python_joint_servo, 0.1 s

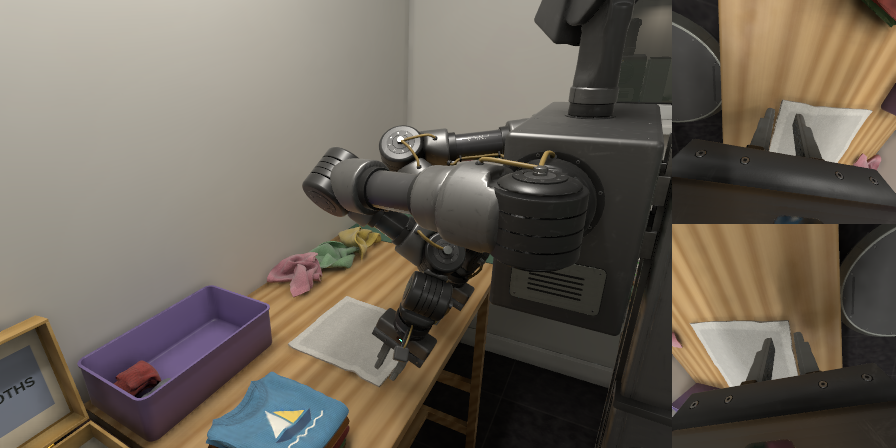R joints 88 -19 -134 134 -80 -40 158, 322 -82 50, 37 0 -93, -93 0 -37, 28. L joints 89 -15 -143 140 -77 -49 160, 325 141 49, 37 0 -93, 93 0 37, 27. Torso joints 757. Base. Camera -8 794 662, 52 -77 -37, -83 -55 -4
right.servo_j([1.540, -0.325, -2.338, 2.343, -1.403, -0.706, 2.763])
right.gripper.move(0.028)
left.servo_j([1.554, -0.266, -2.498, 2.448, -1.348, -0.858, 2.798])
left.gripper.move(0.027)
torso.move(0.757)
base.move(0.000, 0.000, 0.000)

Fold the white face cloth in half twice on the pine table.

right.servo_j([1.612, -0.216, -2.227, 2.372, -1.330, -0.602, 2.603])
left.servo_j([1.633, -0.121, -2.360, 2.479, -1.268, -0.739, 2.575])
